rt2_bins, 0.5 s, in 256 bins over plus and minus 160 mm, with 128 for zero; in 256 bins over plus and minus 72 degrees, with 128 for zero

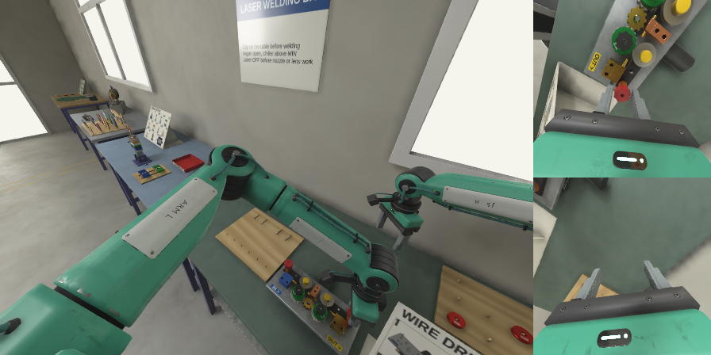R 647 -248 191, 0 0 -100, 93 37 0, 78. L 424 -141 104, -1 0 -100, 100 -10 -1, 33. Base. Camera 143 21 688, 81 22 -55, 26 -96 0

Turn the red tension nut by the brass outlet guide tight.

0 128 128 128 128 128 128 74 128 128 128 127 128 89 218 128 128 128
